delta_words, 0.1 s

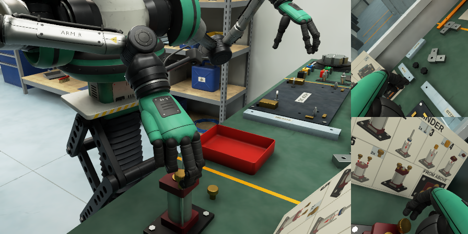R 3 286 424, 2 100 1, 50 0 -87, 32, tips 15 23 125, 24 69 125, 6 70 125, -10 40 66, -21 39 60. L 363 177 934, 1 100 0, -66 1 75, 96, tips 15 12 123, 21 -106 124, 4 -106 125, -12 -107 122, -28 -104 102. Base. Camera 435, -1 40 92, 100 2 0

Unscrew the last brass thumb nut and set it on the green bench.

R down 1 cw 30 tipleft 1 open 1t500500500i500500500m500500500r500500499l500500500 L right 0 tipaway 0 B500500500
